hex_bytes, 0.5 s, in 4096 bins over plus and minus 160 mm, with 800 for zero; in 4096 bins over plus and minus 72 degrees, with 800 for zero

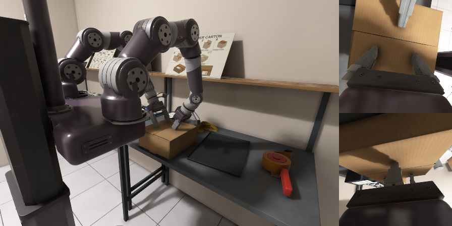R 37 334 806, -41 85 34, -64 0 -77, 0. L -33 334 868, 41 85 -33, -63 0 -78, 94. Base. Camera 456, 1 30 95, 100 -2 0

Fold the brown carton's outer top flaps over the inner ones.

78580458B800800800FFF8797FA598800800800000800800800
